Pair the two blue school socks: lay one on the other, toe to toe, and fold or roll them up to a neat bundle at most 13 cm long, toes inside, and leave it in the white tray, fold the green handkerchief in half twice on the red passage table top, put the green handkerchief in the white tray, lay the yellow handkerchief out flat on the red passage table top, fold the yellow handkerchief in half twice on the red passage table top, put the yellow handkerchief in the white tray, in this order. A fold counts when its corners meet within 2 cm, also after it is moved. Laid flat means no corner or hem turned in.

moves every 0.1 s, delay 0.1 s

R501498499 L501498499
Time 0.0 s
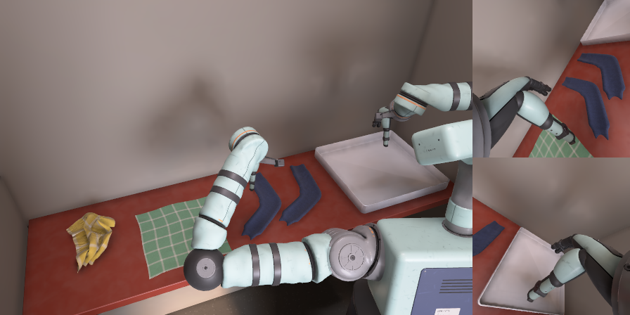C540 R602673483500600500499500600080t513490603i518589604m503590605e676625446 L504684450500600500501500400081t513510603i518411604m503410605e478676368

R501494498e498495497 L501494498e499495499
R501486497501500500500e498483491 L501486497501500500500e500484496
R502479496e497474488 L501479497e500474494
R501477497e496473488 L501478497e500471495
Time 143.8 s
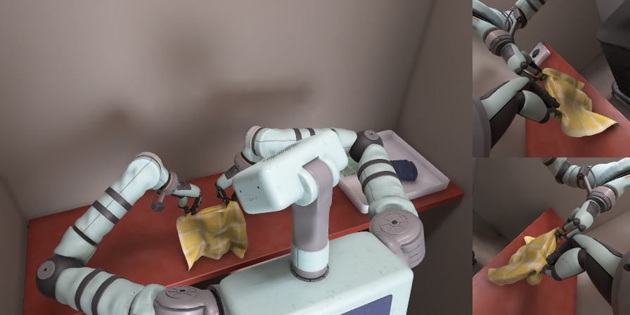C540 R485700441500600499404500473000t515530604i517542605m504535603e579666453 L461701431501600500410501457000t510467603i517460605m504462605e402681366

R483525527 L481525527e510519511
R483525527 L481525527e511517512
R482525527 L480525527
R480525525 L479525525
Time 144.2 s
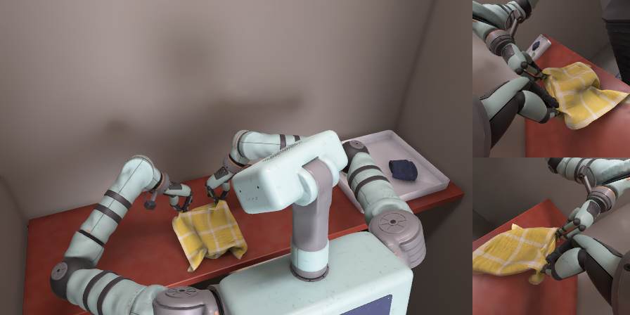C540 R478710452500600499404500473000t515530604i517542605m504534603e571674452 L453710442501600500410501457000t510467603i517460605m504462605e407688370

R478525524 L477525523
R476524522 L475524522
R475523520 L474523521
R477521518 L476521517
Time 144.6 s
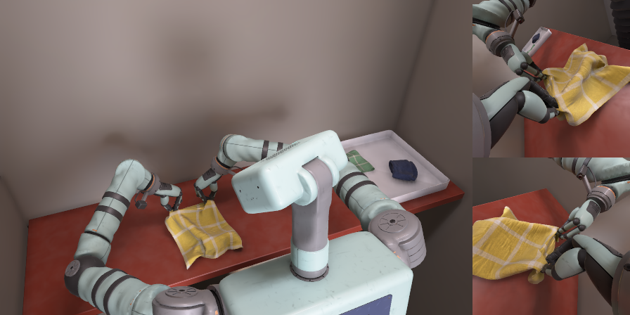C540 R467721462500600499404500473000t515530604i517542605m504534603e556680448 L443721453501600500410501457000t510467603i517460605m504462605e411692375

R481519515 L479518514
R486514511 L483513511
R490510507 L489509508
R496505503 L495504503
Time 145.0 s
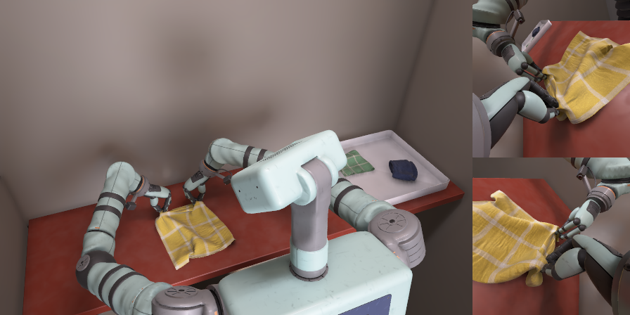C540 R459729469500600499404500473000t515530604i517542605m504534603e544682443 L434729459501600500410501457000t510467603i517460605m504462605e415693379

L499500500
R502499499 L500499499
hold
hold
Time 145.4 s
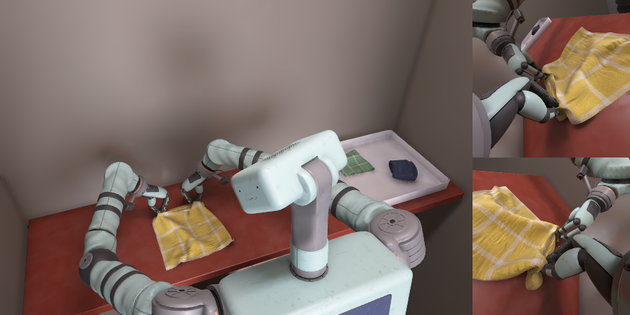C540 R458730469500600500404500473000t515530604i517542605m504534602e543682442 L433730460500600500410501457000t510467603i517460605m504462605e415693380

Ri499486494
Rt499510496i500492496m500505501
Rt498499499i500504500m499514503
Rt498492501i500515501m499517503
Rt498490501i499515500m500517502
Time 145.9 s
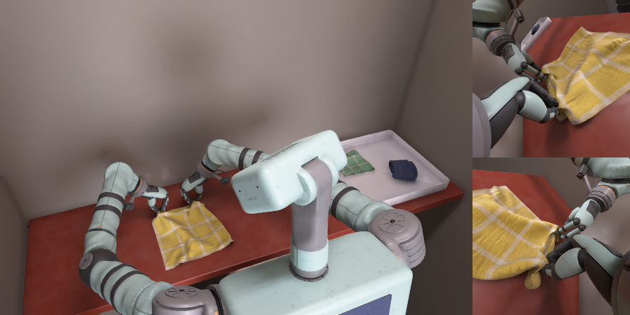C540 R458730469500600500404500473003t514530604i518547606m503545605e543682442 L433730460500600500410500457000t510467603i517461605m504462605e415693380

Ri500511499m500511500
Ri500503499
hold
R502497498
